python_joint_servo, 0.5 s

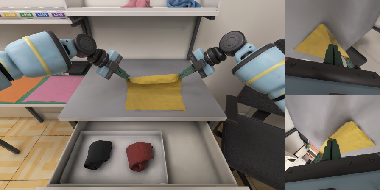R joints 111 32 -54 65 93 -78 68, 710 -183 229, 25 61 -75, -58 -52 -63, 2. L joints 132 27 -97 66 121 -53 73, 706 77 224, 24 -62 -75, 59 -52 62, 2. Torso joints 260. Base. Head 0 42. Camera 242 0 525, 74 0 -67, 0 -100 0
right.servo_j([1.940, 0.560, -0.938, 1.132, 1.626, -1.354, 1.192])
right.gripper.move(0.002)
left.servo_j([2.308, 0.470, -1.695, 1.157, 2.115, -0.928, 1.268])
left.gripper.move(0.002)
torso.move(0.260)
base.move(0.000, 0.000, 0.000)
head.move(0.002, 0.732)

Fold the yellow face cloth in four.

right.servo_j([1.845, 0.688, -0.939, 1.376, 1.679, -1.335, 1.309])
right.gripper.move(0.003)
left.servo_j([2.306, 0.589, -1.728, 1.411, 2.088, -0.857, 1.380])
left.gripper.move(0.000)
